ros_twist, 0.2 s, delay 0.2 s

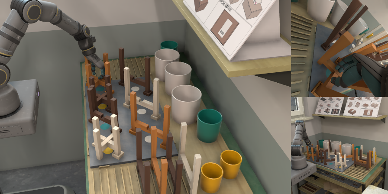R 441 247 97, -16 17 -97, 68 -69 -24, 23, tips 12 21 104, 19 55 105, 6 57 105. Base. Camera 412 -1085 929, 16 79 -59, 98 -20 -1

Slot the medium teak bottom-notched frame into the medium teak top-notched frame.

twist: {linear: {x: 0.000, y: 0.003, z: 0.076}, angular: {x: 0.00, y: 0.00, z: 0.00}}
gripper: {position: 0.028}
thumb: {thumb_x: 0.000, thumb_y: 0.000, thumb_z: 0.000}
index: {index_x: 0.000, index_y: 0.000, index_z: 0.000}
middle: {middle_x: 0.002, middle_y: 0.006, middle_z: 0.000}
cmd_vel: {linear: {x: 0.000, y: 0.000}, angular: {z: 0.00}}
